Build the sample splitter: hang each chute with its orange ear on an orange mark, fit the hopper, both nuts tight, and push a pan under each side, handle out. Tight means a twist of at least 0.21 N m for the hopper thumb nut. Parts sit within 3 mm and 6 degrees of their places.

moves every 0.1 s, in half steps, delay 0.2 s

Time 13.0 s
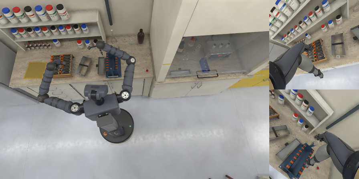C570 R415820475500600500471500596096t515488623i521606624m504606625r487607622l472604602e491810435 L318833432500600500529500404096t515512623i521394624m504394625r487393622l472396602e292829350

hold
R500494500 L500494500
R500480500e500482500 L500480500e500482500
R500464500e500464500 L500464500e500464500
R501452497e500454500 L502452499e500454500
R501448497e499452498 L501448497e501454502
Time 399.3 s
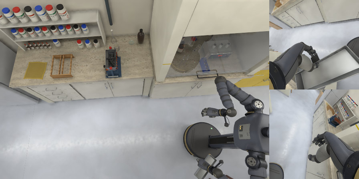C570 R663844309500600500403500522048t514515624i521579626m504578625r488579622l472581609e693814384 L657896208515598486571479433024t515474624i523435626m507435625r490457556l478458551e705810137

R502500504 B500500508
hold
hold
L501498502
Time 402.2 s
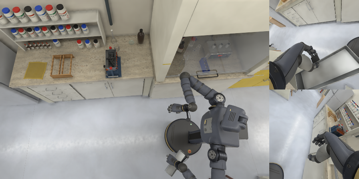C570 R585844320500600500402500518048t514515624i521579626m504578625r488579622l472581609e615814394 L584896219516598486574479436024t515474624i524435626m506435625r490457556l478458551e639811148

B572500501
B573500501
B575500500
B576500500
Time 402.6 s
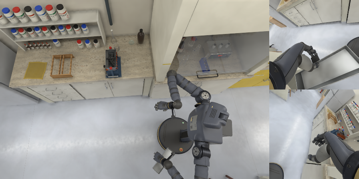C570 R556844325500600500402500518048t514515624i521579626m504578625r488579622l472581609e585814399 L555896224516598487574479436024t515474624i524435626m506435625r490457556l478458551e610811154

B576500501
B576500501
B577500501
B578500501
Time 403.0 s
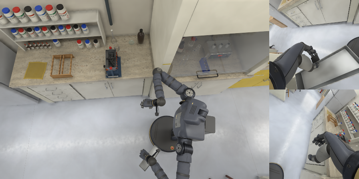C570 R523844331500600500402500518048t514515624i521579626m504578625r488579622l472581609e553814405 L523896230516598487574479437024t515474624i524435626m506435625r490457556l478458551e579811160

B578500501
B577500500
B577500500
B576500501
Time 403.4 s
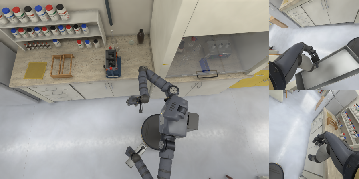C570 R491844337500600500402500517048t514515624i521579626m504578625r488579622l472581609e520814411 L490896235516598487575479437024t515474624i524435626m506435625r490457556l478458551e546811165

B575500501
B574500501
B573500500
B571500501
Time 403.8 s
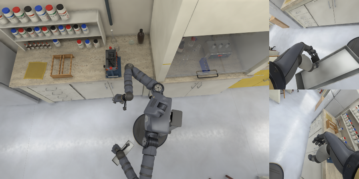C570 R459844343500600500401500517048t514515624i521579626m504578625r488579622l472581609e488814417 L458896241516598487575479437024t515474624i524435626m506435625r490457556l478458551e514811171

B570500501
B568500501
B566500500
B563500500
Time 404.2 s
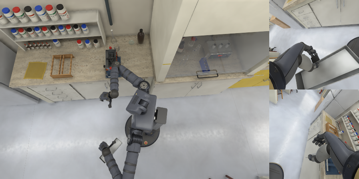C570 R429844348500600500401500517048t514515624i521579626m504578625r488579622l472581609e458814422 L428896246516598487575479437024t515474624i524435626m506435625r490457556l478458551e484811177

B561500500
B558500501
B555500501
B552500501
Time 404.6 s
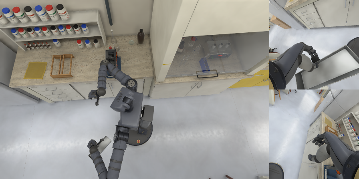C570 R405844352500600500401500517048t514515624i521579626m504578625r488579622l472581609e431814427 L405896250516598487575479437024t515474624i524435626m506435625r490457556l478458551e458811181

B550500500
B547500500
B543500500
B539500500
